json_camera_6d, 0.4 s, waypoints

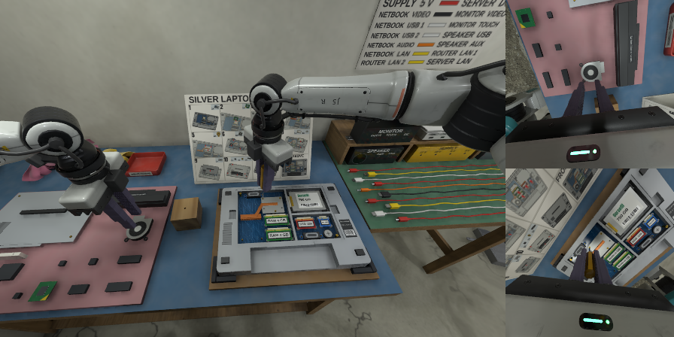R 33 45 528, 1 71 71, 55 59 -59, 17. L -307 125 468, 0 70 71, -5 -71 70, 26. Base. Head 0 45. Camera 1332, 0 -71 -71
{"right": {"position": [0.033, 0.045, 0.528], "rotation": [0.832, -0.397, 0.387, 0.554, 0.587, -0.590], "gripper": 0.017}, "left": {"position": [-0.307, 0.125, 0.468], "rotation": [-0.998, 0.038, -0.040, -0.055, -0.709, 0.704], "gripper": 0.026}, "base": [0.000, 0.000, 0.000], "head": [-0.001, 0.785]}

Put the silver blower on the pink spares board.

{"right": {"position": [0.031, 0.047, 0.532], "rotation": [0.024, -0.706, 0.707, 1.000, 0.018, -0.016], "gripper": 0.000}, "left": {"position": [-0.307, 0.125, 0.469], "rotation": [-0.998, 0.038, -0.039, -0.055, -0.708, 0.705], "gripper": 0.026}, "base": [0.000, 0.000, 0.000], "head": [-0.002, 0.785]}
